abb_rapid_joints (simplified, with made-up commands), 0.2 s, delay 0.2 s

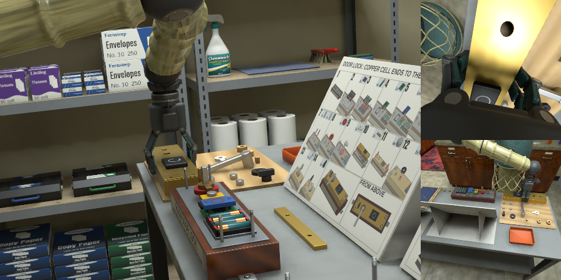R joints 101 12 70 109 -85 -70 0, 579 161 36, 0 0 -100, 100 8 0, 82. Torso joints 643. Camera 510 -1206 381, 12 97 -21, 99 -14 -8
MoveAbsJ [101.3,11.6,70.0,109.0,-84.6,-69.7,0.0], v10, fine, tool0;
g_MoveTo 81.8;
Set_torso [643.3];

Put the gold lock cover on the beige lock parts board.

MoveAbsJ [101.1,11.5,69.5,108.9,-85.0,-69.3,0.1], v10, fine, tool0;
g_MoveTo 72.0;
